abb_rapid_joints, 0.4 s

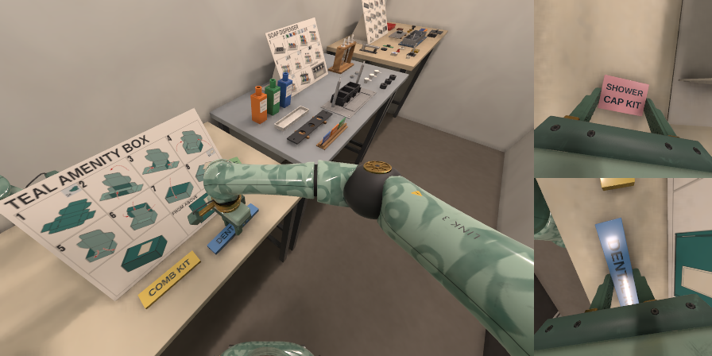R joints 79 -7 -97 69 102 -94 -35, 440 99 801, -1 1 -100, 62 78 0, 34. L joints 89 75 -116 68 140 -55 -57, 465 550 800, 24 -26 -94, -73 -68 0, 74. Torso joints 301. Base. Head 0 49. Camera 159 0 1334, 66 0 -75, 0 -100 0
T_ROB_R: MoveAbsJ [78.8,-7.0,-97.2,69.0,101.9,-93.5,-34.7], vmax, fine, tool0;
T_ROB_R: g_MoveTo 33.8;
T_ROB_L: MoveAbsJ [88.7,74.6,-115.6,68.2,140.1,-55.0,-56.6], vmax, fine, tool0;
T_ROB_L: g_MoveTo 73.8;
Set_torso [301.4];
Set_base [0.0,0.0,0.0];
Set_head [0.0,48.7];

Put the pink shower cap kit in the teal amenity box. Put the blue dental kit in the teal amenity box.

T_ROB_R: MoveAbsJ [85.8,-4.7,-94.7,76.3,110.0,-99.9,-28.7], vmax, fine, tool0;
T_ROB_R: g_MoveTo 24.2;
T_ROB_L: MoveAbsJ [100.0,83.9,-111.1,76.8,133.0,-70.1,-41.4], vmax, fine, tool0;
T_ROB_L: g_MoveTo 63.9;
